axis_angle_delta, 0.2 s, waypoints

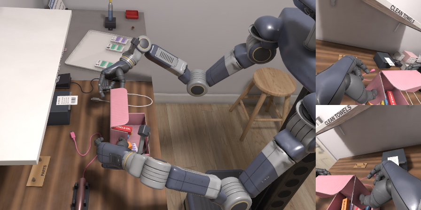R 639 -104 150, -1 87 -50, 100 1 -1, 29, tips 14 16 124, 15 77 125, 6 43 75, -10 40 66, -21 39 59. L 636 113 153, 1 -87 -50, -100 0 0, 29, tips 14 -16 124, 15 -77 125, 7 -44 74, -10 -40 66, -21 -39 60. Base. Camera 622 748 904, -13 -72 -68, -99 9 10

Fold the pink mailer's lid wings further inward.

right position: -0.2 1.3 0.0; rotation: 0.01 0.38 0.93 0.1; gripper: 2.9; thumb: 0.0 0.0 -0.1; index: 0.0 0.0 0.0; middle: 0.0 0.0 -0.1; little: 0.0 0.0 -0.1
left position: -0.2 -1.1 0.0; rotation: -0.92 0.05 0.38 0.1; gripper: 2.9; thumb: 0.0 0.0 0.0; index: 0.0 -0.1 0.0; middle: 0.0 0.0 0.0; ring: 0.0 0.0 -0.1; little: 0.0 0.0 0.0
base: 0.0 0.0 0.0
